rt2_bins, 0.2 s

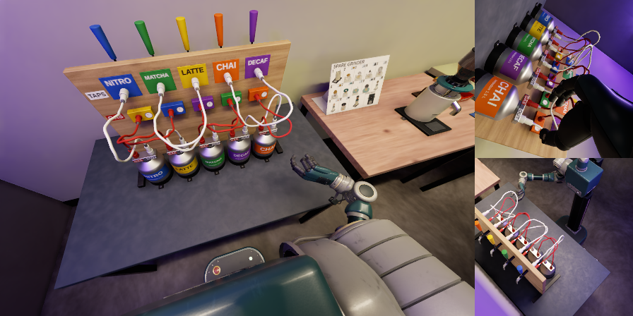R 387 -365 194, 100 -1 -7, 2 99 11, 46, tips 15 16 124, 24 78 125, 6 78 125, -10 40 66, -22 39 59. Base. Head -16 56. Camera 118 -24 719, 54 -15 -83, -28 -96 0

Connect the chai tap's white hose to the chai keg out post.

0 116 125 128 128 128 128 132 128 128 128 128 128 128 128 128 128 128 128 128 128 128 128 128 128 128 128 128
